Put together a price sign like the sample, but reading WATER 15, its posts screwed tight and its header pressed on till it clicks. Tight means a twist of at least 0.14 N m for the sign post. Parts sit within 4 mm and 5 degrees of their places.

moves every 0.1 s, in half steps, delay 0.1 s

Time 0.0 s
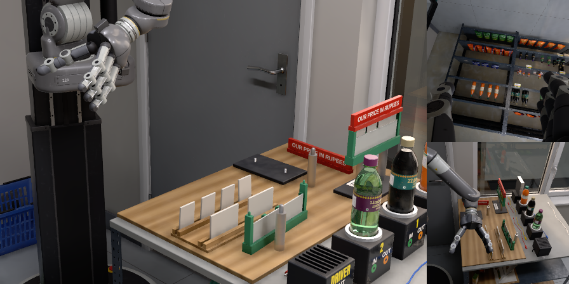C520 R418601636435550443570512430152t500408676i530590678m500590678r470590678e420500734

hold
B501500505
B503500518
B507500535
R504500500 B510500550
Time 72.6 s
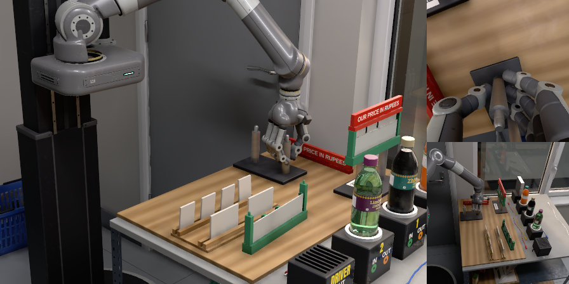C520 R557686740500600500406500466020t500479676i530517677m500522679r470515677e490555779

R498500498500602500500
R498502500500602500500
R498500500500598500500t500505498m500494498
R498500500500570500500t500502499m500498499
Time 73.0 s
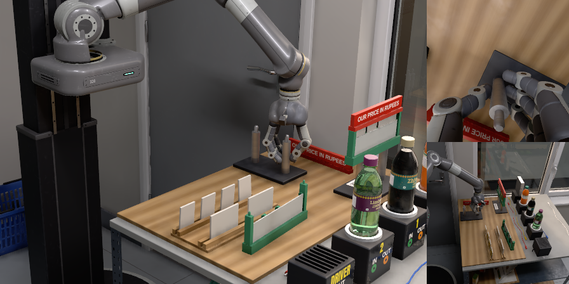C520 R557686740500600500410500544020t500479676i530517677m500522679r470515677e490562787

R498502500500538500500t500499500i500501500m500501500r500501500
R498500500500516500500t500498500i500503500m500502500r500503500
Rt500497500i500504500m500503500r500504500
R500500500t500496500i500505500m500504500r500505500
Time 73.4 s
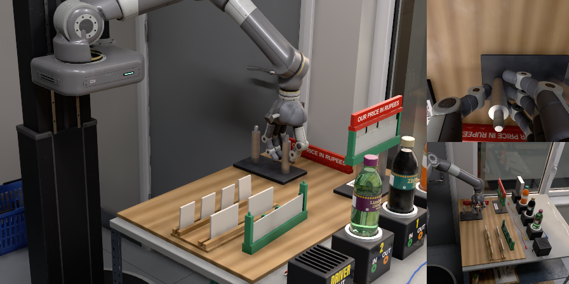C520 R557686740500600500431500572022t500477676i530517677m500523679r470515677e490565791

R500500500t500494500i500506501r500508501
Rt500496500i500506501r500507501
Rm500500499r500506501
R500500500500494500500
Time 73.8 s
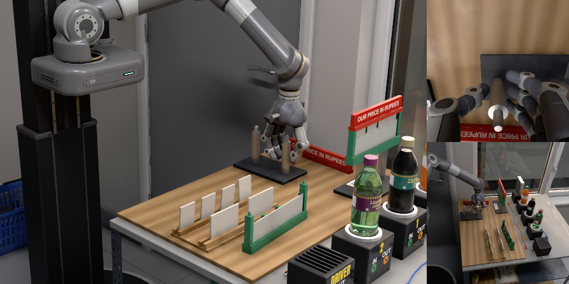C520 R557686740500600500431500573032t500472676i530524677m500527679r470523677e490565791

R500500500500458500500
R500500500500418500500e502478478
R500498498500400500500
R498498500500398500500
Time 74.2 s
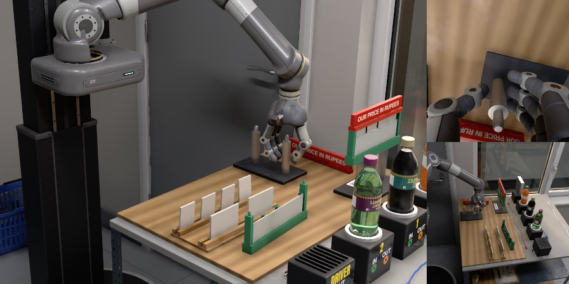C520 R557686740500600500412500547032t500471676i530526678m500526678r470526678e490562788

R500498500500400500500
R500500500500400500500
R500500500500400500500
R500498500500400500500
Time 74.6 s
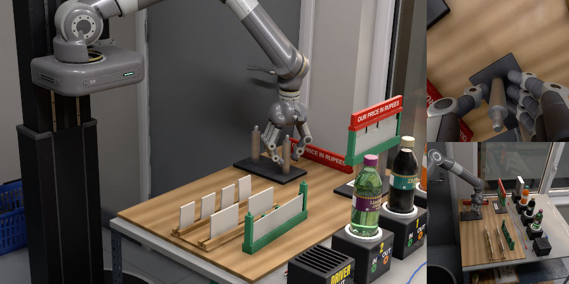C520 R557686740500600500405500470032t500471676i530526678m500526678r470526678e490556780

R498498500500400500500
R498500500500398500500
R500500500500398500500
R500500500500400502500
